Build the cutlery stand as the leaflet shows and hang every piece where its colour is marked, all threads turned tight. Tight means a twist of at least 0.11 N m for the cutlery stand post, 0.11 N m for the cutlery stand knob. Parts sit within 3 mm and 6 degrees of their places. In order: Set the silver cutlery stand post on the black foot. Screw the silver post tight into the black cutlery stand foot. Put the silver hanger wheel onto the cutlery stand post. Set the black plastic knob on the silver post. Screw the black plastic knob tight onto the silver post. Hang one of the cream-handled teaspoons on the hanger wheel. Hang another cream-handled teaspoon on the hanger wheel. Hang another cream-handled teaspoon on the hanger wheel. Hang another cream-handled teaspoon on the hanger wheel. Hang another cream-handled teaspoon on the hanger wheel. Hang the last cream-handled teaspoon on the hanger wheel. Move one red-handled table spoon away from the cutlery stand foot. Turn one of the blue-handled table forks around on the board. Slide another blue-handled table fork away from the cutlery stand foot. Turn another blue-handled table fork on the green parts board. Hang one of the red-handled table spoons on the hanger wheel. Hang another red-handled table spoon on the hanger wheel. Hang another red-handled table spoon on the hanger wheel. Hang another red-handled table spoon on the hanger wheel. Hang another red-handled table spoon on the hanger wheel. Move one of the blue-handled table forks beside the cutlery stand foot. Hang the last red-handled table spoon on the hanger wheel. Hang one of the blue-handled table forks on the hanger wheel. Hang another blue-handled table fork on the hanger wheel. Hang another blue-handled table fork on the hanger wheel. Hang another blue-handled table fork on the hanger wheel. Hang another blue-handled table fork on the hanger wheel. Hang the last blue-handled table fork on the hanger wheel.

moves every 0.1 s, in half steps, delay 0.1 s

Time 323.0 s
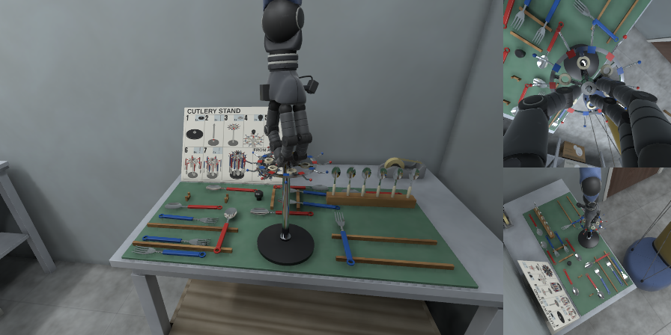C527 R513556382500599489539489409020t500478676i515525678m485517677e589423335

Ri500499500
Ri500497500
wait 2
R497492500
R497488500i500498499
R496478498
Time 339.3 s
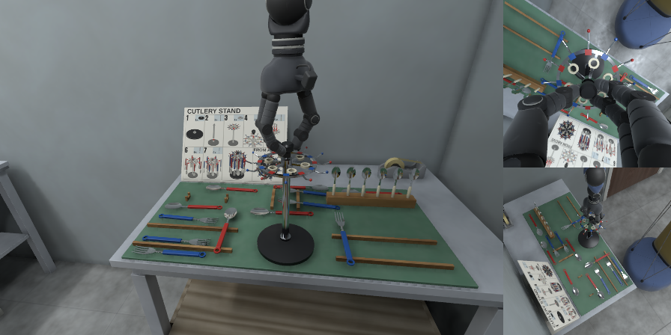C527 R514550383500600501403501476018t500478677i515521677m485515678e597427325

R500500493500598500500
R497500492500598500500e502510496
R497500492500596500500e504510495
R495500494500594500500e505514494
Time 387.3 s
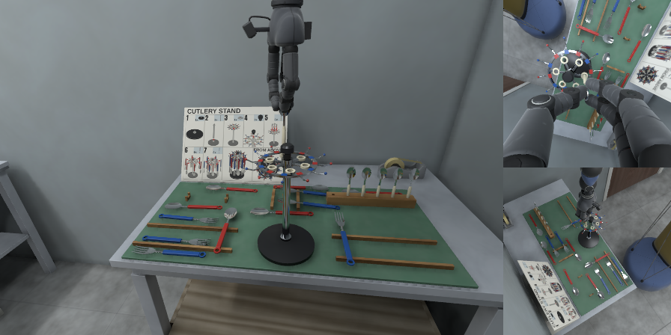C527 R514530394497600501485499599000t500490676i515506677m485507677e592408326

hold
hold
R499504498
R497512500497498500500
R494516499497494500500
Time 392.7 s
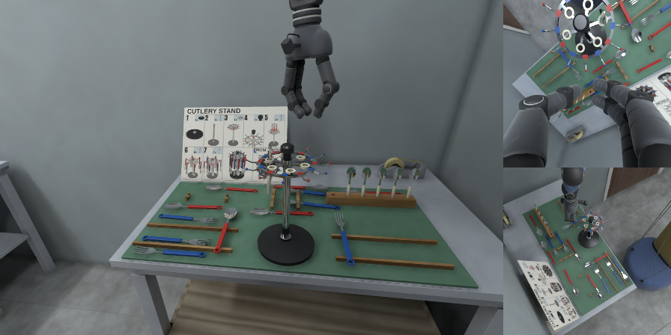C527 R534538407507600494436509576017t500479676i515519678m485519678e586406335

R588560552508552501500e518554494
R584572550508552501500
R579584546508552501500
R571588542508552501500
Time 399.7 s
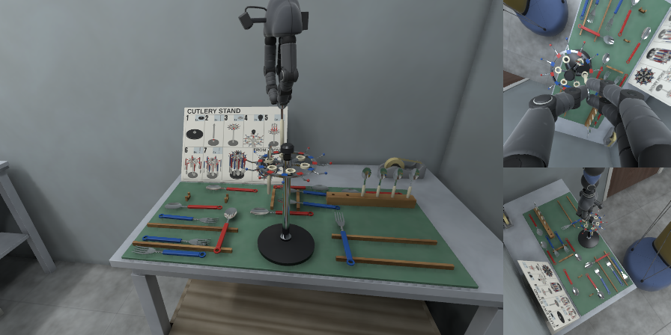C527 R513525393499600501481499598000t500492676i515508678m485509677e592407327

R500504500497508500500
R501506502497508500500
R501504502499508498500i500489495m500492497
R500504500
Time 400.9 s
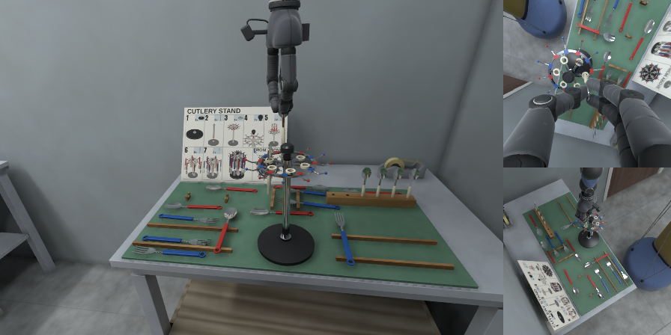C527 R513530394499600499488501599000t500492676i515508678m485510677e591410328

hold
R497502500
R497510500497498500500
R494516499496494501500
R492518499497488500500e491506514
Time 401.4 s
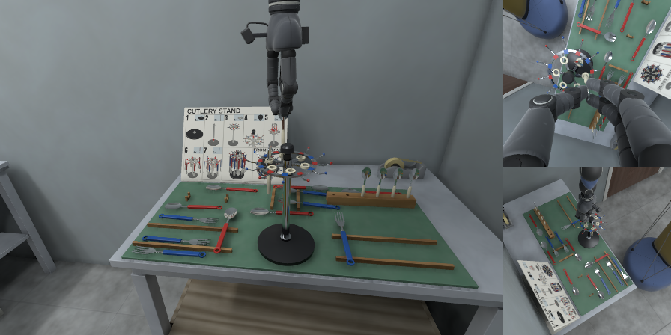C527 R513532394499600498487502599000t500492676i515508678m485510677e591411329

R487516500497478500500e486500518
R484512499497470500500
R482510496497466500500
R480510493499462498500
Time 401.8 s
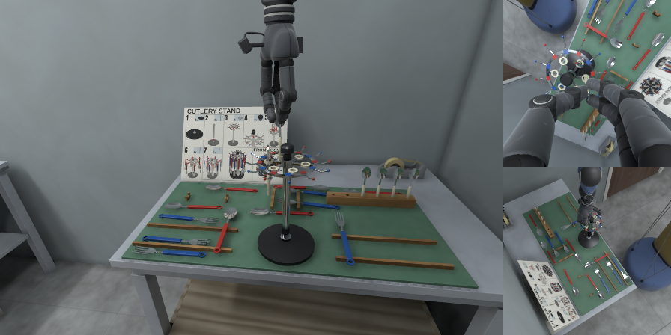C527 R511536394500600495469504595000t500492676i515508678m485509677e588411333

R478510491499460498500
R478508491497458500500
R480508490497458500500e484496519
R480508487499458498500e483492517
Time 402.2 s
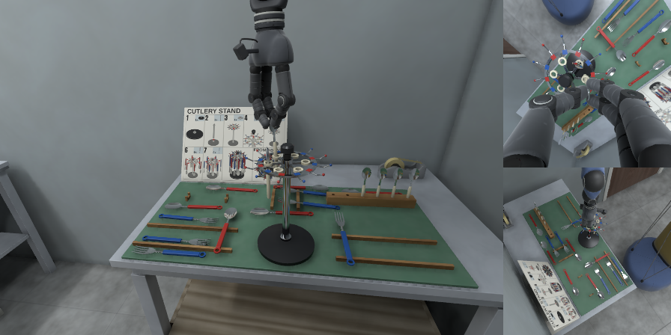C527 R507539393502600494442506581000t500492676i515508678m485509677e585411338

R482508486499458498500
R484508485499458498500
R485508484499458498500
R488510484498462497500
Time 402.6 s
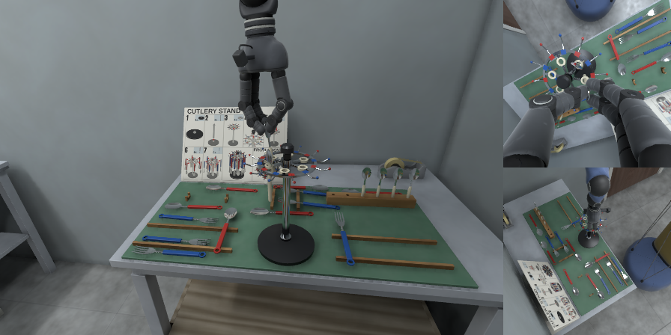C527 R504541390505600495419508558000t500492676i515508678m485509677e581410341

R488512484498464497500
R489514486498468497500e486498515
R492518489498476497500e483502517
R494522492498486494500e485514521
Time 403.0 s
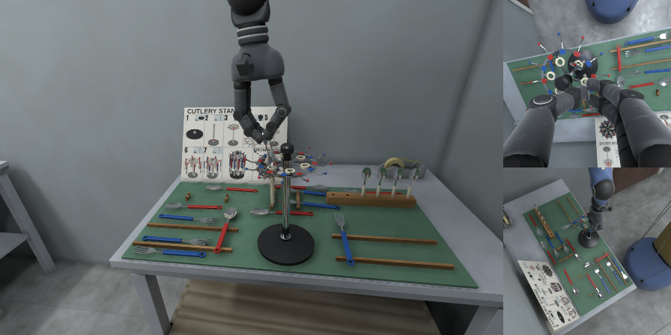C527 R502545387509599495407511536000t500492676i515508678m485509677e578410345

R498530494497496492500e477520527
R500532497497502490500
R499526498497502492500
R499512498
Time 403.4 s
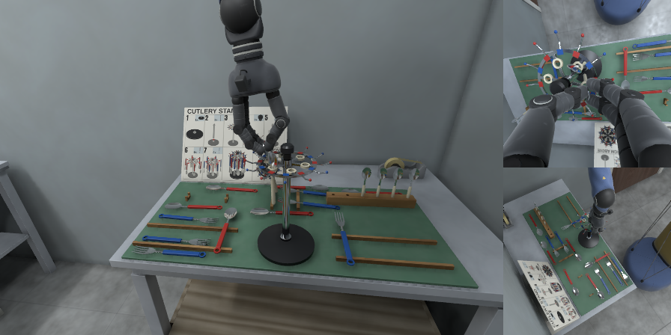C527 R503552386515599492407517532000t500492676i515508678m485510677e573412351

R499504498
R498498497502500499500t500509496i500491496m500494498
Rt500503499i500497499m500498500
Rt500499500i500501500m500501500
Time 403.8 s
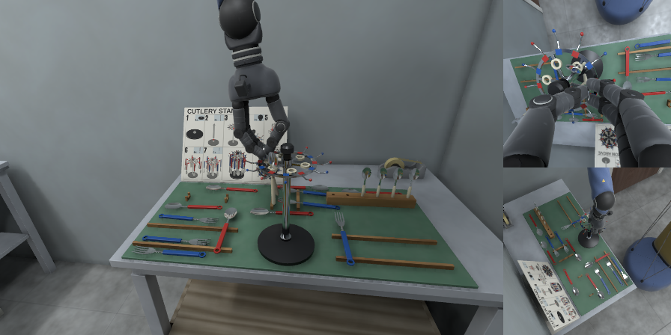C527 R503553386516598492407518532000t500492676i515508678m485510677e572414353

R497498500t500498500i500502500m500502500
Rt500497500i500503500m500503500
Rt500497500i500504500m500504500
Rm500503500
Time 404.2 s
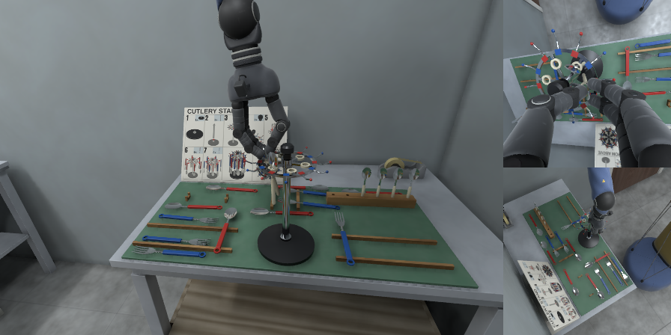C527 R503553386516598492407518532000t500489676i515510678m485512678e571414353

Rt500497500i500503500m500500499
Rm500499500
hold
Rt500499500i500501500m500500501
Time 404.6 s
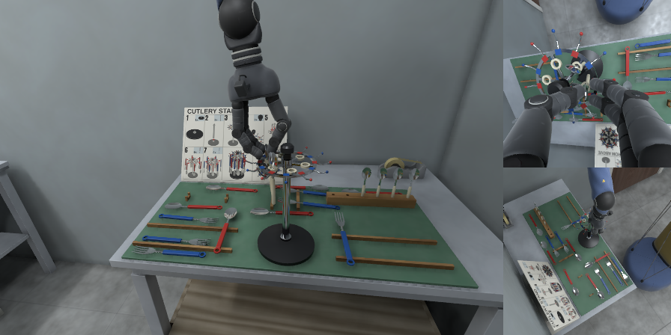C527 R503553386516598492407518532006t500485676i515514678m485513677e571414353

Rt500499500m500501500
Rm500501500
hold
hold
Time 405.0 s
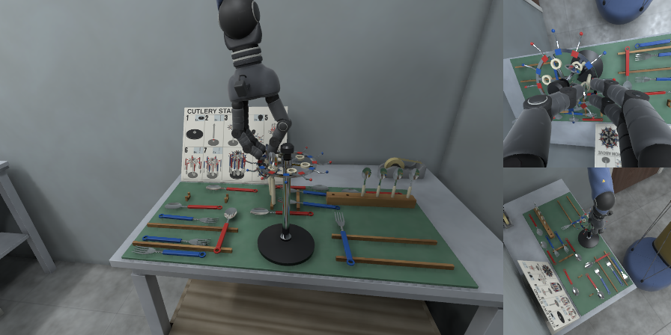C527 R503553386516598492407518532007t500484677i515514678m485514678e571414353

R496486498
R496474501
R502458506502506499500
R514444512503516500500t500496500i500504500m500505500
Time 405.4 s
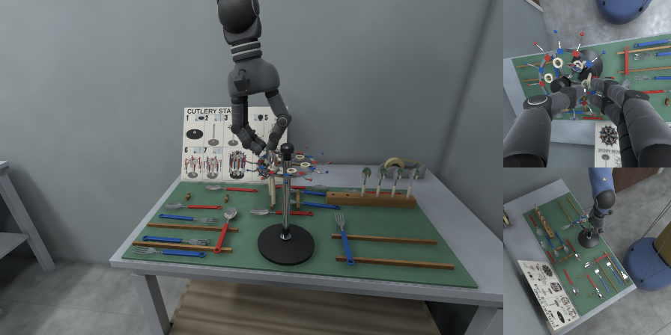C527 R503550387516598493407518533007t500484677i515514678m485514678e572412352

R541438525506530501500t500495500i500505500e537472455
R566442536507542502500e549476441
R591456545510554503500e557492433
R607472550510562503500
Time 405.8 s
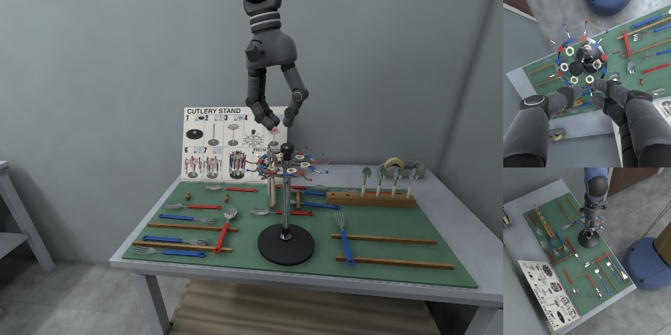C527 R513537393513599493418514556016t500480677i515519678m485519678e579406343

R614490557512566503500
R612508557512564503500e544534452
R609528554510564503500e535538464
R604542553508564504500e527544475
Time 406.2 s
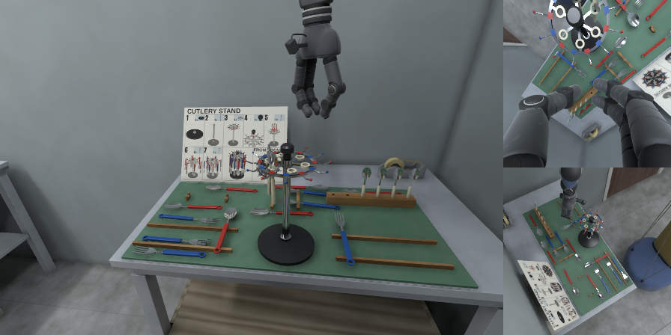C527 R538537406507600496454507589017t500479677i515519678m485519678e590410330

R600558548508564504500e525556479
R596568546508562504500e517558490
R591580542507550502500e508558501
R584586543506538501500e500556513
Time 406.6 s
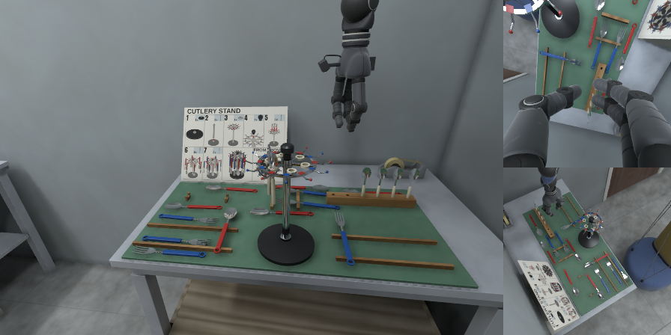C527 R561551417501600497500503600017t500479677i515519678m485519678e595420326

R576592538506522501500e494560519
R568596534504510499500e487558527
R549588523
R532576516
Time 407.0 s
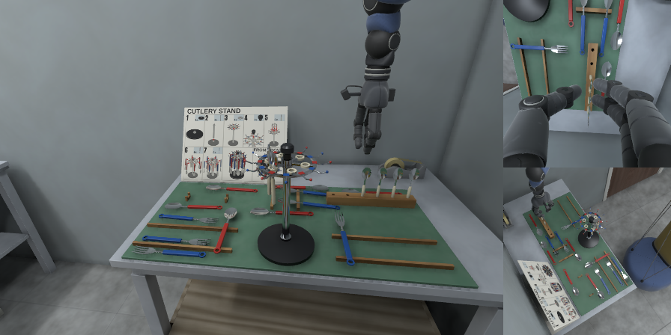C527 R577571425499600499515502599017t500479677i515519678m485519678e593431330

R514554509
R502532503
R497512500
hold
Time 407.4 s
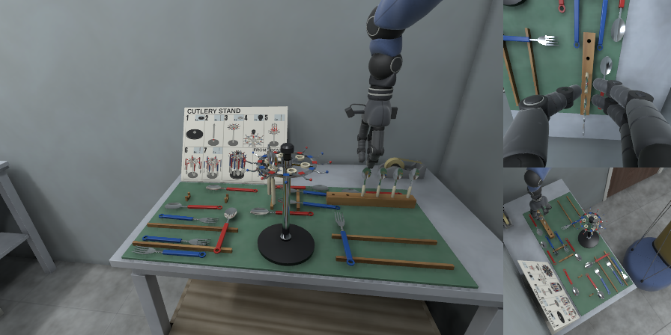C527 R581582427500600499515501599017t500479677i515519678m485519678e591439333

hold
hold
hold
hold
R496504498
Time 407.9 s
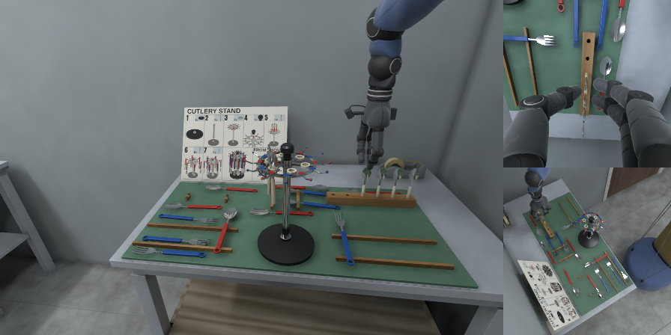C527 R581582427500600500514500599017t500479677i515519678m485519678e591439333

R495512496
R495524496
R496528498e487520517
R496526498
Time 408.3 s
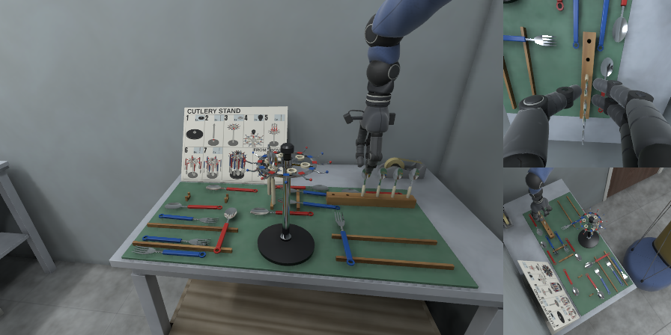C527 R581587427500600500514500599017t500479677i515519678m485519678e591441334

R496516498
R498506497
hold
Rt500504500i500496500m500496500
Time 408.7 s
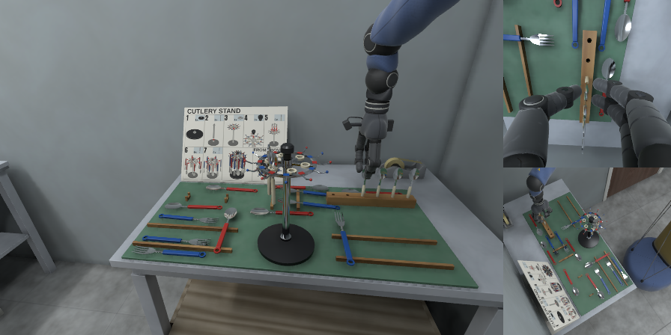C527 R581590427500600500514500599017t500479677i515519678m485519678e590443336

Rt500505500i500495500
Rt500505500i500495500m500496500
Rt500505500i500495500m500496500
Rt500505500i500495500m500496500
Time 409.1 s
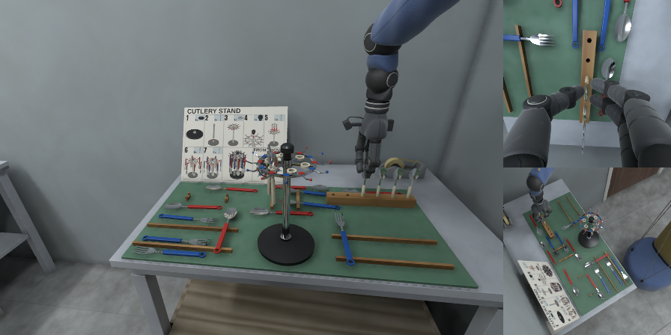C527 R581590427500600500514500599008t500484677i515515678m485515678e590443335

Rt500505500i500495500m500496500
Rt500505500i500495500m500495500
Rt500504500i500496500m500495500
Rt500501500m500495500
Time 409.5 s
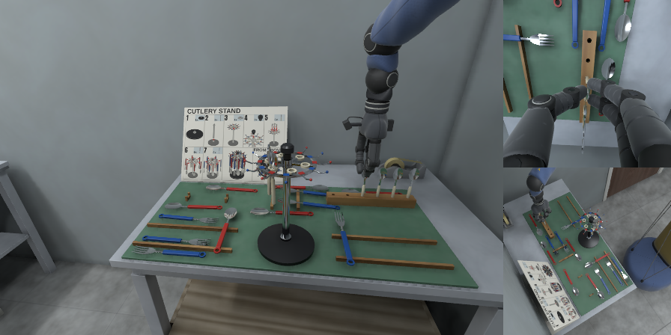C527 R581590427500600500514500599000t500490677i515509679m485511678e590443335

R496486498t500505498i500496498m500498499
R496476498t500510495i500492496m500495497
R499460498t500514493i500490495m500492496
R499448498m500491496
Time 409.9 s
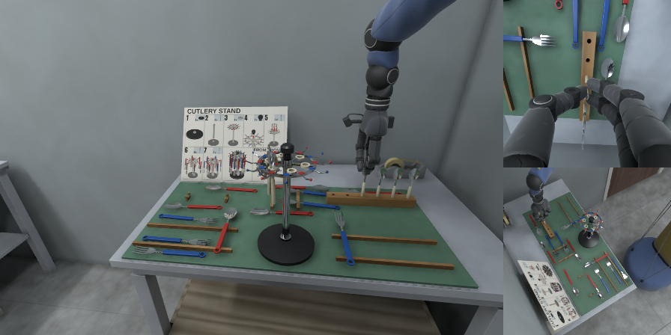C527 R581587427500600500514500599000t500491676i515508678m485509678e590442335

R498454497t500513494i500490496
R498468497m500491496
R497484500
Re492498513
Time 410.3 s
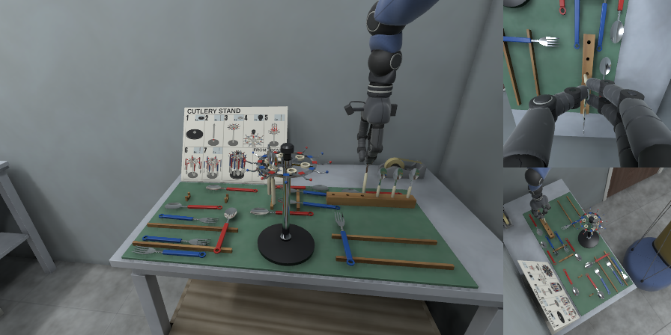C527 R581579427500600500514500599000t500492676i515508678m485509678e592438332

hold
hold
R492480499
R481464501500498500500
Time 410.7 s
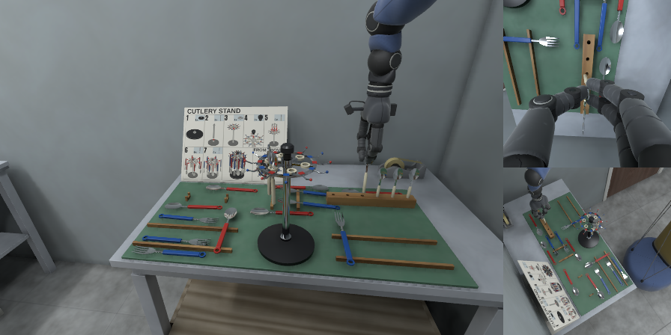C527 R580579427500600500514500599000t500492676i515508678m485509678e592437333

R464444505500496500500
R446428508500494500500
R428414511500492500500e486460515
R416406510500488500500e483452517
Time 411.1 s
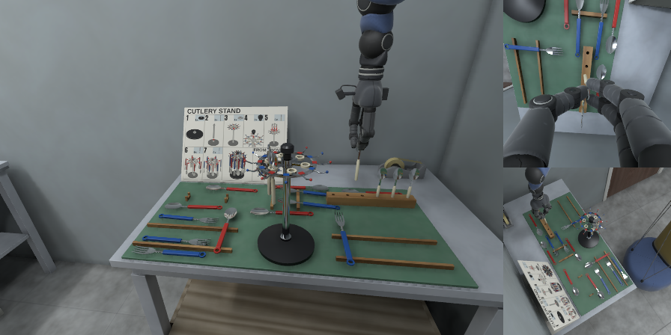C527 R572566429500600501511499599000t500492676i515508678m485509678e592432332

R408406506500488500500e481456519
R407410499498490501500e480460520
R406414490497488500500e482460516
R405416483498488501500e484462512
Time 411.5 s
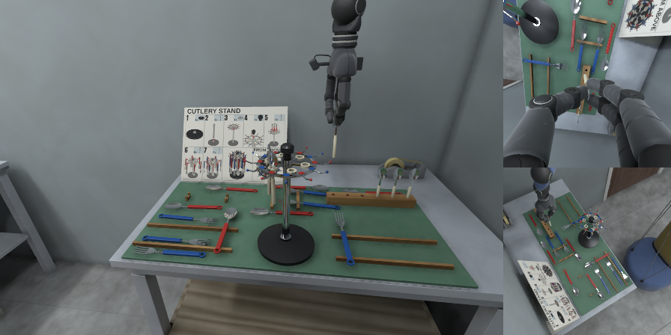C527 R553547430500600501502499600000t500492676i515508678m485509678e589421334

R405420473498490501500e488464507
R407422462498490501500e490464503
R406426447498488501500e493466498
R411432437498488501500e497470492
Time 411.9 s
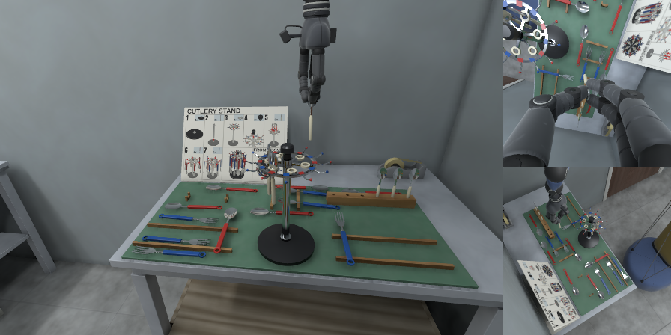C527 R533530423500600501494499600000t500492676i515508678m485509678e587412335

R421444424498488501500e504476485
R430458412498490501500e507476480
R445476412498490501500e505464476
R459494414497490502500e507470475
